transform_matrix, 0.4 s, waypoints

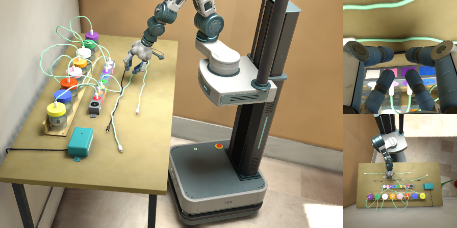R 473 -158 71, 38 -17 -91, 88 38 30, 31, tips 0 -25 158, 24 0 157, 0 25 157, -25 0 157. Base. Camera 734 1453 1049, -23 -76 -61, -97 24 6
matrix: -0.290 0.877 0.382 0.473 0.910 0.376 -0.174 -0.158 -0.297 0.297 -0.908 0.071; gripper: 0.031; thumb: 0.000 -0.025 0.158; index: 0.024 0.000 0.157; middle: 0.000 0.025 0.157; ring: -0.025 0.000 0.157
base: 0.000 0.000 0.000

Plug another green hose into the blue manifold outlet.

matrix: -0.289 0.879 0.380 0.472 0.910 0.375 -0.175 -0.158 -0.297 0.295 -0.908 0.085; thumb: 0.000 -0.025 0.157; ring: -0.025 0.000 0.158
